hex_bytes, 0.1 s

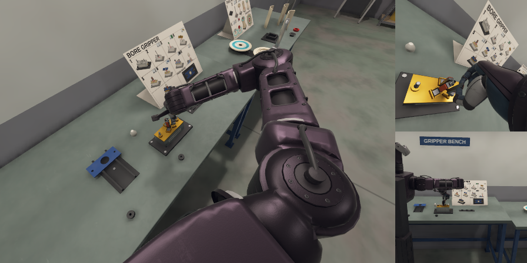R -110 494 405, 0 100 0, -41 0 91, 3, tips 15 27 90, 16 47 91, 6 38 54, -9 35 48, -18 35 44. Base. Camera 618, 0 83 56, 100 0 0

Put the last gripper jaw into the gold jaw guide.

800800800800800800FFF800800800800800800800800800800800800800800800800800800
